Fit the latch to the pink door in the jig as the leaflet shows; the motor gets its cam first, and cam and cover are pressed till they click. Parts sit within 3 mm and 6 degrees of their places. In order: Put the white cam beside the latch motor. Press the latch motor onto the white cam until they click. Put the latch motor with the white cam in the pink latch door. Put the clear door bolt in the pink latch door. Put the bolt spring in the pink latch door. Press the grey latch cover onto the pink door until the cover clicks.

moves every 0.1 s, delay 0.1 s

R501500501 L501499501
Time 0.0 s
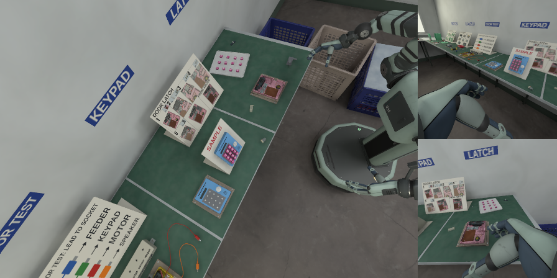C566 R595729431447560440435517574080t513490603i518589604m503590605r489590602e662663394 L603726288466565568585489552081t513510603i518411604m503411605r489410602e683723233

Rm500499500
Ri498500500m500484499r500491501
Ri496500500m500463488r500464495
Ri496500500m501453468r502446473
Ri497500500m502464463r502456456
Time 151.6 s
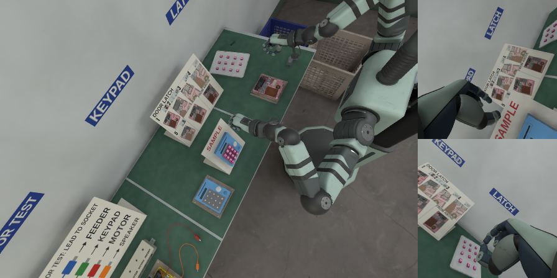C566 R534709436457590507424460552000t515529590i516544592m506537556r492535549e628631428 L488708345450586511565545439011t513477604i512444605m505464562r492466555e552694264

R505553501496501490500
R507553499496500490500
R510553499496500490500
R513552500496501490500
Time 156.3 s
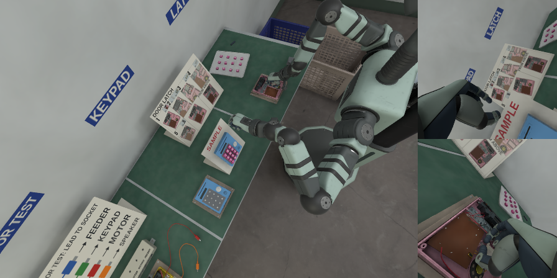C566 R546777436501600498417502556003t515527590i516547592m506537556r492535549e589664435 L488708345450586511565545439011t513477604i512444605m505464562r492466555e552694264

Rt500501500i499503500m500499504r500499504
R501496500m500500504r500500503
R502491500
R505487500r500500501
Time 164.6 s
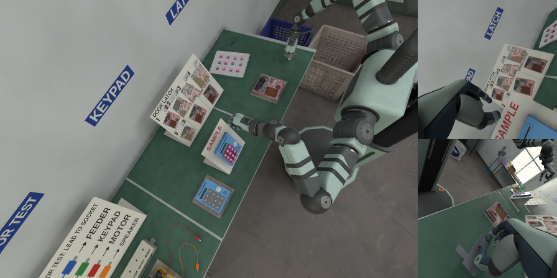C566 R575764474499600500456500410006t515525591i515550592m506537554r492535549e624665475 L488708345450586511565545439011t513477604i512444605m505464562r492466555e552694264

R486487485501522504500e516488498
R483493483500526505500
R483496484500526505500
R483497484501526504500
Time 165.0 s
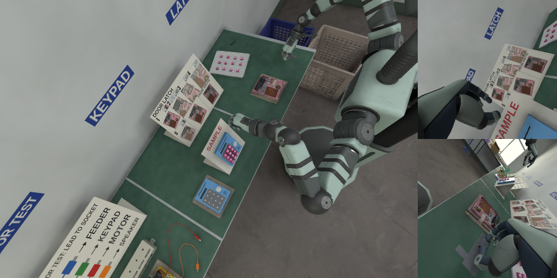C566 R568759468494600502429497430006t515525591i515550592m506537554r492535549e631659474 L488708345450586511565546439011t513477604i512444605m505464562r492466555e552694264

R483497483501526504500
R483498483501526504500
R483498483500526503500
R483499483500526501500
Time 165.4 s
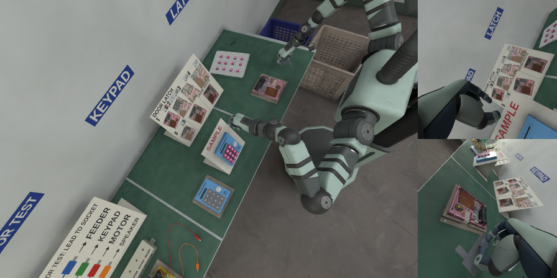C566 R561758461490599506407493463006t515525591i515550592m506537554r492535549e631656471 L488708345450586511565545439011t513477604i512444605m505464562r492466555e552694264

R482500483499526499500
R482500483498526499500
R482500484498526498500
R482500484498526498500
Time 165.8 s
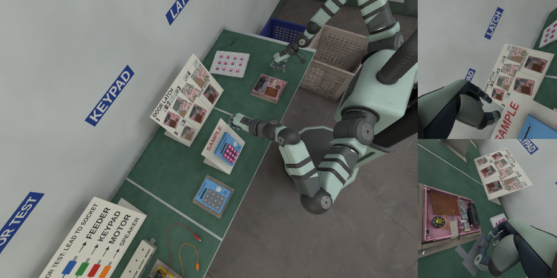C566 R553759454495600508400495501006t515525591i515550592m506537554r492535549e619653462 L488708345450586511565545439011t513477604i512444605m505464562r492466555e552694264

R482501484498526498500
R482505484497527498500
R484509485497525497500
R490516490498517498500
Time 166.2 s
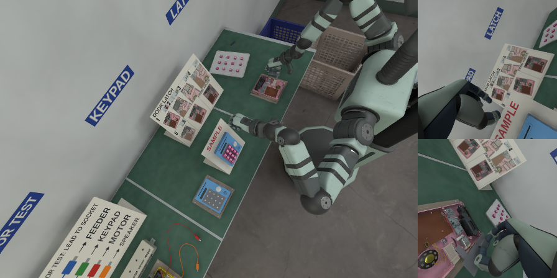C566 R545760446501600505408499539006t515525591i515550592m506537554r492535549e604651445 L488708345450586511565545439011t513477604i512444605m505464562r492466555e552694264

R496519496
R501513500500502500500
R502504501
hold
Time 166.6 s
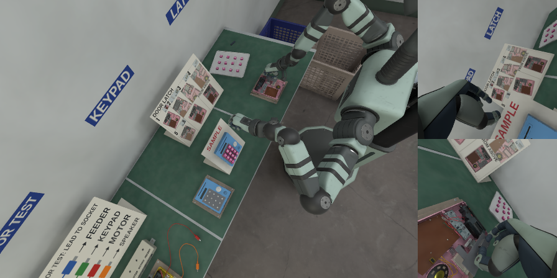C566 R543767445504600504413501549006t515525591i515550592m506537554r492535549e595656439 L488708345450586511565545439011t513477604i512444605m505464562r492466555e552694264

hold
hold
R501500501
hold
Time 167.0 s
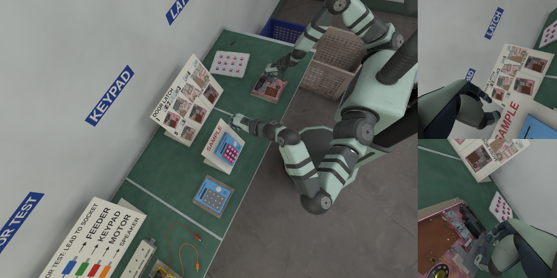C566 R543767445504600504413501549006t515525591i515550592m506537554r492535549e595656439 L488708345450586511565546439011t513477604i512444605m505464562r492466555e552694264

hold
hold
R501503501
R500507503
R499508504
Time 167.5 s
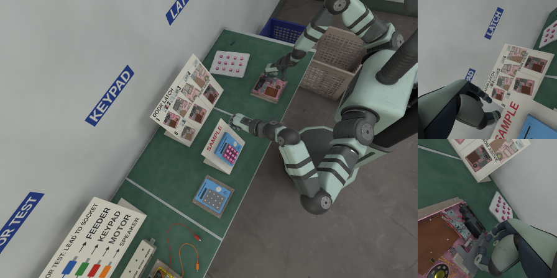C566 R543767445504600504413501549006t515525591i515550592m506537554r492535549e595657439 L488708345450586511565545439011t513477604i512444605m505464562r492466555e552694264

R499508504
R500507502
R501504501
R502503500
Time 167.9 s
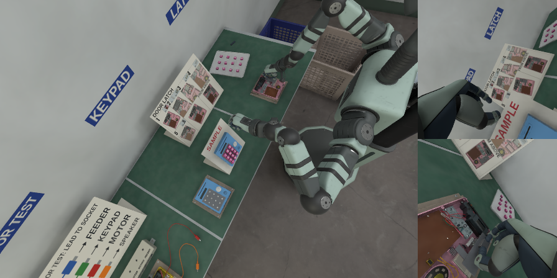C566 R542771446504600504413501549006t515525591i515550592m506537554r492535549e593660440 L488708345450586511565545439011t513477604i512444605m505464562r492466555e552694264

R502504500
R501504500499500499500
R501504500
R502504500
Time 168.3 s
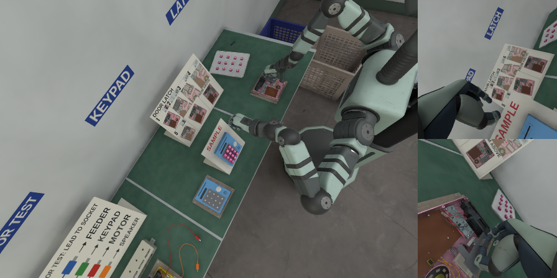C566 R542772446504600504413501549006t515525590i515550591m506537554r492535549e593661441 L488708345450586511565546439011t513477604i512444605m505464562r492466555e552694264

hold
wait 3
R502503501
R503502502
R502502502
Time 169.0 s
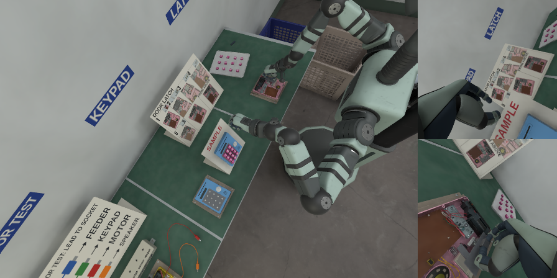C566 R542772446504600503413502549006t515525590i515551591m506537554r492535549e593661441 L488708345450586511565546439011t513477604i512444605m505464562r492466555e552694264

R501502502
R500502501
R500502500
R500502499
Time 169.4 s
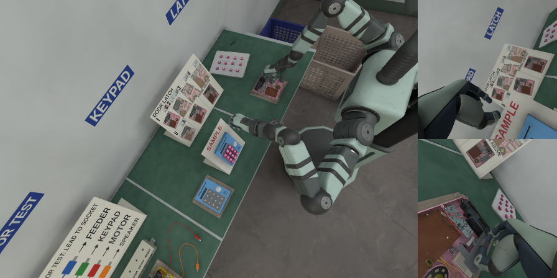C566 R542772447504600503413502549006t515525590i515551591m506537554r492535549e593661441 L488708345450586511565546439011t513477604i512444605m505464562r492466555e552694264

R501502498
R501502497
R502502497
R503502498
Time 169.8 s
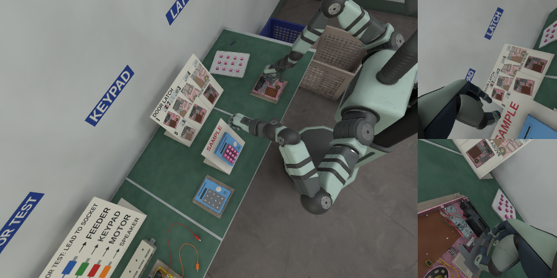C566 R542772446504600503413502549006t515525590i515551591m506537554r492535549e593661441 L488708345450586511565546439011t513477604i512444605m505464562r492466555e552694264

R504502498
R504502499
R504502500
R504502501
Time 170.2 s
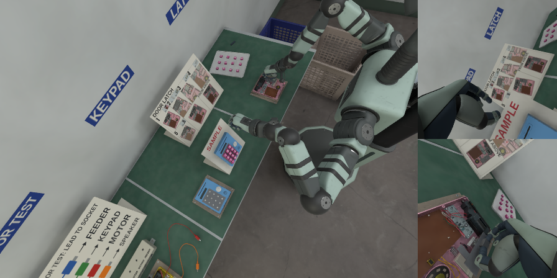C566 R542772446504600503413502549006t514525590i515551592m506537554r492535549e593661441 L488708345450586511565545439011t513477604i512444605m505464562r492466555e552694264

R503502502
R501500503
hold
R500501501
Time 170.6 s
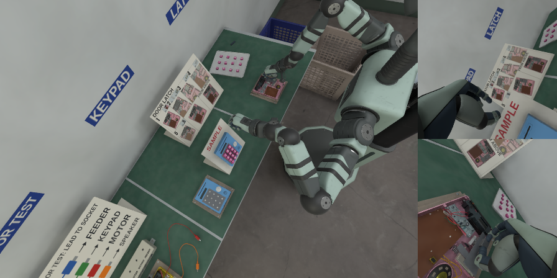C566 R543772446504600503413502549006t515525590i515551592m506537554r492535549e593661441 L488708345450586511565545439011t513477604i512444605m505464562r492466555e552694264

R499501499
R500501499
hold
hold
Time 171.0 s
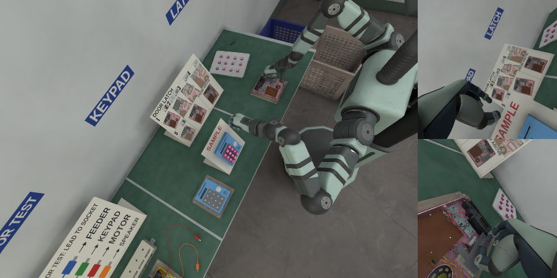C566 R542772446504600503413502549006t515525590i515550592m506537554r492535549e593661441 L488708345450586511565546439011t513477604i512444605m505464562r492466555e552694264

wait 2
R501502500
R501504500
R501505500
R501508500
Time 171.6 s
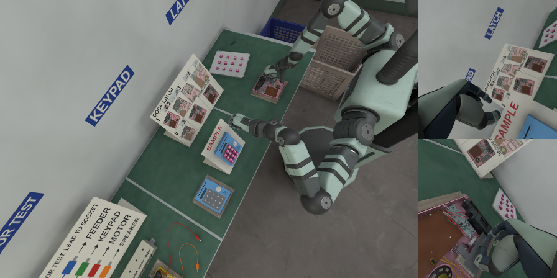C566 R542773446504600503413502549006t515525590i515550591m506537554r492535549e592661441 L488708345450586511565546439011t513477604i512444605m505464562r492466555e552694264

R501510500
R501512500
R501514500
R501515500
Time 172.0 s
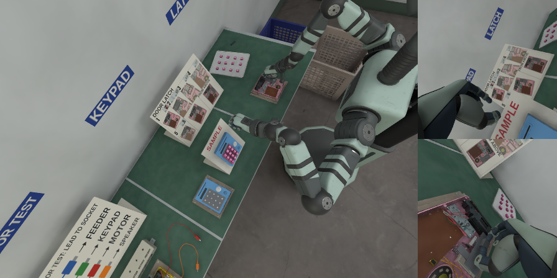C566 R542773446503600504413501549006t515525590i515550590m506537554r492535549e592662441 L489708345450586511565546439011t513477604i512444605m505464562r492466555e552694264

R501517500
R501518500
hold
hold
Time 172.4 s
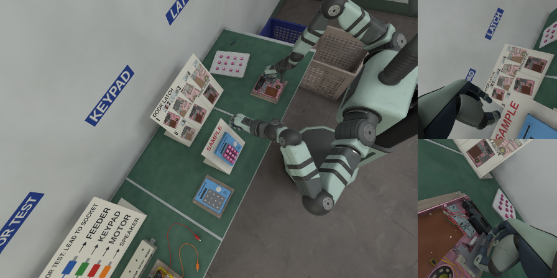C566 R542773446503600504413500549006t515525589i515551590m506537554r492535549e592663441 L489708344450586511565546439011t513477604i512444605m505464562r492466555e552694264

hold
R501519500
R501520500
R501521500
R501522500
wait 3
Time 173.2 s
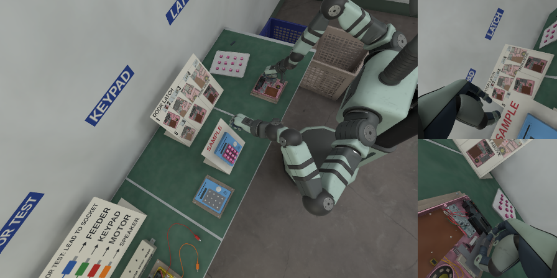C566 R542773446502600504413500549007t515525589i515551590m506537554r492535549e592663441 L489707344450586511565546439011t513477604i512444605m505464562r492466555e551694264

R500515500
R500508500
R500503500
R501500500t500503500i500497500
R501499500t500501499i500499499
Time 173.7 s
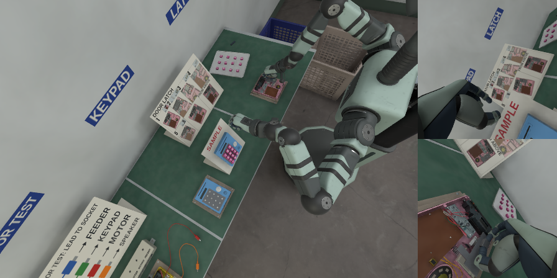C566 R542773446504600503413502549006t515524590i515550590m506537554r492535549e592662441 L488708345450586511565545439011t513477604i512444605m505464562r492466555e551694264

Rt500500499i500501499
Rt500499499
Ri500502499
Rt500498500i500502500
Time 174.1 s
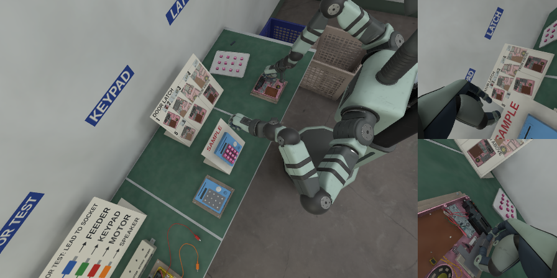C566 R542773446504600503413502549008t515524590i515551590m506537554r492535549e592661441 L488708345450586511565545439011t513477604i512444605m505464562r492466555e552694264

Rt500496501i500503500
R501500500t499495501i499504500
Rt499497500m500500501r500500501
Ri499503500m500500502
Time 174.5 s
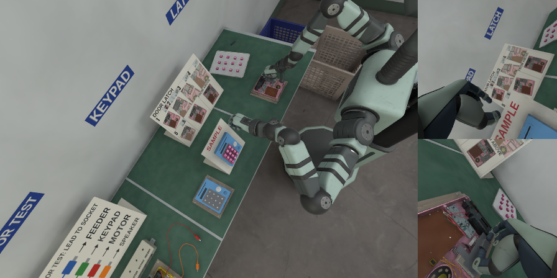C566 R542773446504600503413502549014t514520590i515555590m506537554r492535549e592661441 L488708345450586511565545439011t513477604i512444605m505464562r492466555e552694264

R501499500
R502493500
R503486500t500501500i500501501m500500502r500499502
R508480499i500501501m500499504r500499504
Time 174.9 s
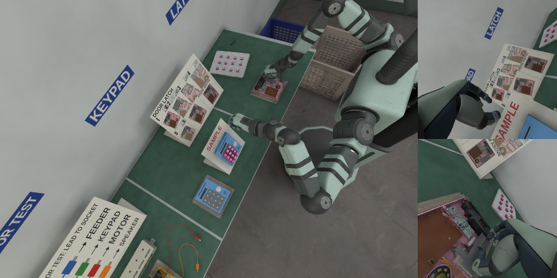C566 R542771446504600503413502549016t514519590i514557590m506537556r492535550e593660441 L488708345450586511565545439011t513477604i512444605m505464562r492466555e552694264

R513478499i500501501m500499504r500499504
R512481499i500501501m499500504r500500503
R509487499r500500502
R505494500
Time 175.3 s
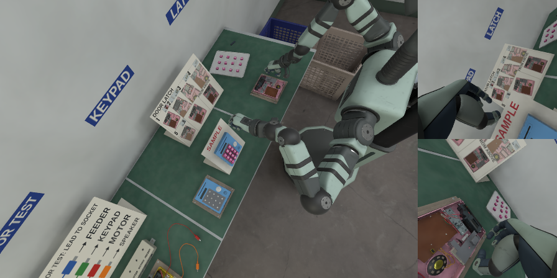C566 R546762446504600503413502549015t514520590i514558591m505536561r492534554e599653440 L488708345450586511565546439011t513477604i512444605m505464562r492466555e552694264

Rm500500501r500500501
hold
hold
R502499500
hold
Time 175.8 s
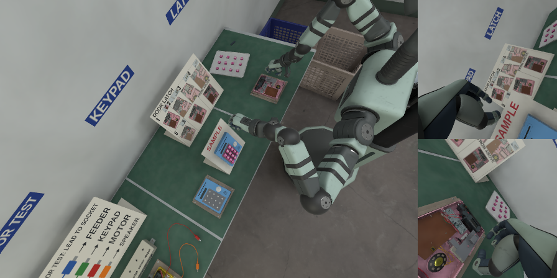C566 R547762446504600503413502549015t514520590i514559592m505536562r492534555e600652440 L488708345450586511565545439011t513477604i512444605m505464562r492466555e552694264

hold
hold
R499502501500500501500t500503500i500497500
R496505502499500502500t500504500i500495500
R494508502499500502500
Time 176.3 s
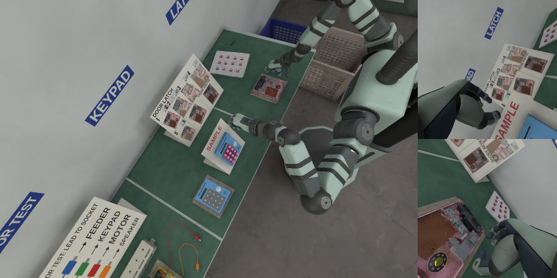C566 R547762446504600503413502549014t514520590i514558592m505536562r492534555e600652440 L488708345450586511565545439011t513477604i512444605m505464562r492466555e552694264

R493509502499501502500t501503500i501495500
R494510502498501502500i501495500e493513508
R495511501498500502500t501502500i501495500e494513509
R497509501499500502500t500502500i500495500
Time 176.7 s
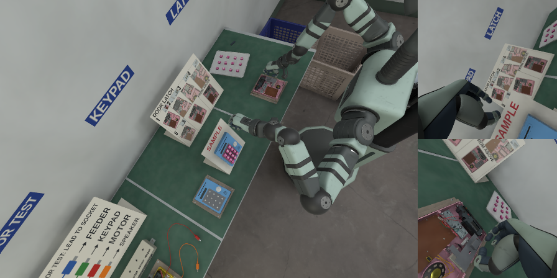C566 R543766446501600501413501550007t515525590i515552592m505536562r492534555e597656442 L488708345450586511565545439011t513477604i512444605m505464562r492466555e552694264

R500506501t500503500i500495500
R501505500t500503500i501495500
R501505500t500503500i501495499
R501505500t500504500i501496499
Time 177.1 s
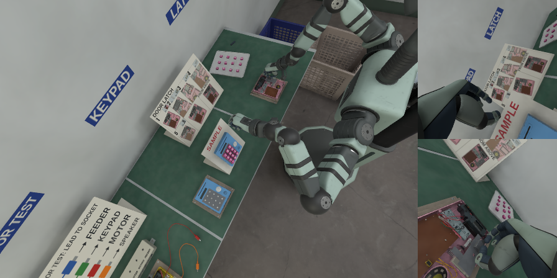C566 R542769447500600500413500550001t515527590i516546592m505536562r492534555e595659444 L488708345450586511565545439011t513477604i512444605m505464562r492466555e552694264

R501505500t500504500
R502506501t500504500
R502506501t500504500
R502508500
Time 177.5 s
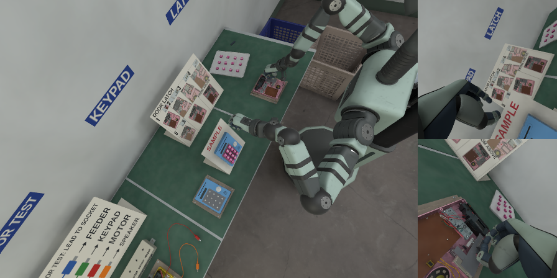C566 R542771446499600500413499550000t515532590i517543591m505536562r492534555e594661444 L488708345450586511565546439011t513477604i512444605m505464562r492466555e552694264

R502510500t500503501
R502512501
R502513501
R502514501
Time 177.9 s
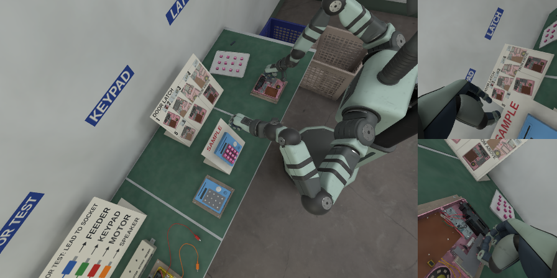C566 R542771446498600500413498550000t515533589i517542590m505536562r492534555e594661444 L488708345450586511565546439011t513477604i512444605m505464562r492466555e552694264

R502515501
Rt500502502
R502515501t500498502i499502502
Rt500500501i499500501m500500499r500500499
Rt501503500i500498500m500500497r500500497
Rt501504500i500498500
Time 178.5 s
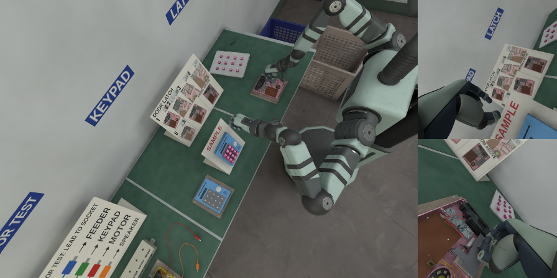C566 R542772446498600500413498550000t514532588i517542588m505536562r492534555e594662444 L489708345450586511565546439011t513477604i512444605m505464562r492466555e551694264

Rm500500497
Rm500500497r500500498
R503509500i500498501r500500498
R503503500
R503498500m500500497r500500498
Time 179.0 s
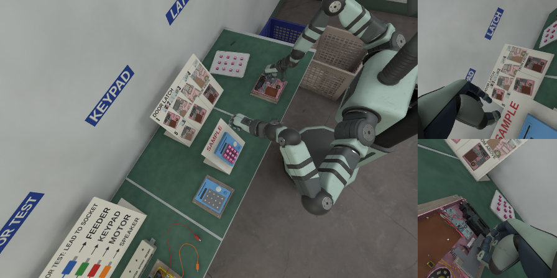C566 R542772446498600500413498550000t514532587i517542588m505537558r492534551e594662444 L488708345450586511565546439011t513477604i512444605m505464562r492466555e551694264

R503492500r500500498
R503487500t501504499i500497499
R504485500m500500498r500501498
R508484499t501501500i500501500m500500501r500500501
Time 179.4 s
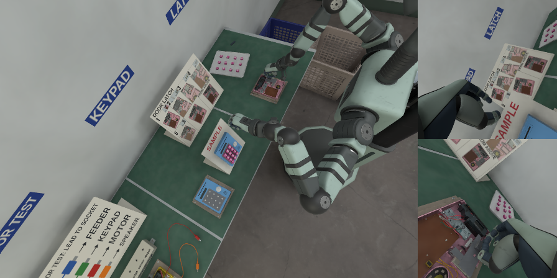C566 R542769447500600500413500550000t514533589i516542590m505537555r492534549e596659444 L488708345450586511565545439011t513477604i512444605m505464562r492466555e552694264

R512484499t500495501i499508501m500501503r500500504
R512487499t500490502i498513501m500498505r500499507
R510492499m500500506
R505496500t500494501i499507501
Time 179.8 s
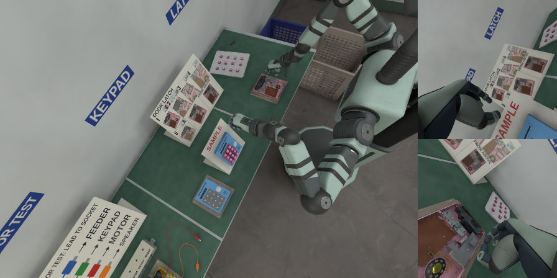C566 R546763446500600500413500550001t515529590i515549591m505537557r492534552e600653443 L488708345450586511565546439011t513477604i512444605m505464562r492466555e552694264

R502499500m500501503
hold
Rm500500501
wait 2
R502487500501500502500t500497500i500503500
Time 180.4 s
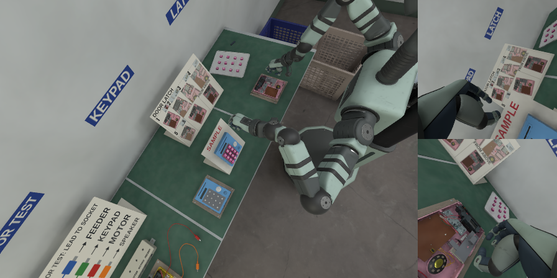C566 R547762446500600500413500550010t514523591i514556592m505537562r492534555e601652443 L488708345450586511565545439011t513477604i512444605m505464562r492466555e552694264

R502472500502500505500t499493500i499506500
R501460500502500508500t499490500i499509500
R501455501502500508500t498489500i498511499
R502462500502500507500t499491501i499509501
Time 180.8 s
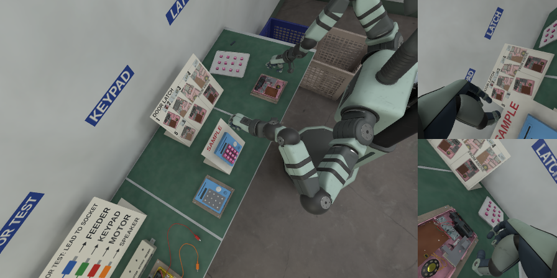C566 R547751446493600502413493550019t514517591i514561592m505537562r492534555e608645441 L488708345450586511565545439011t513477604i512444605m505464562r492466555e552694264

R504474499502500505500
R503487500
Ri500501500
hold
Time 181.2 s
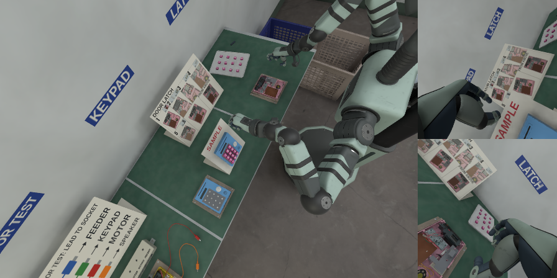C566 R547739446486599505414485549032t513509592i513570593m505537562r492534555e616639439 L488708345450586511565546439011t513477604i512444605m505464562r492466555e552694264

hold
hold
hold
hold
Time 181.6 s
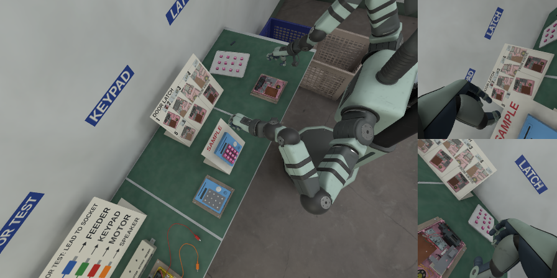C566 R547739446486599505414485549032t513508592i513571593m505537562r492534555e616639439 L488708345450586511565545439011t513477604i512444605m505464562r492466555e552694264

hold
hold
hold
hold
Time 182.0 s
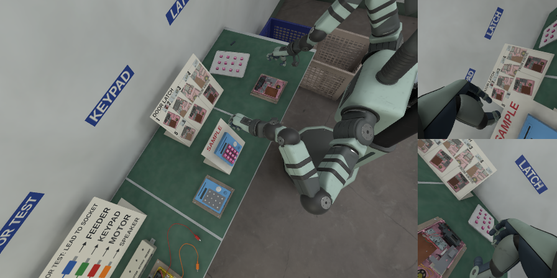C566 R547739446486599505414485549032t513508592i513571593m505537562r492534555e616639439 L488708345450586511565545439011t513477604i512444605m505464562r492466555e552694264

hold
hold
hold
hold
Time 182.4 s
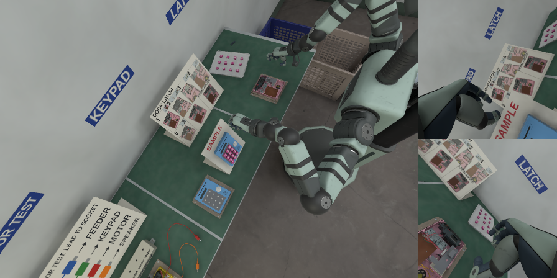C566 R547739446486599505414485549032t513508592i513571593m505537562r492534555e616639439 L488708345450586511565545439011t513477604i512444605m505464562r492466555e552694264

done
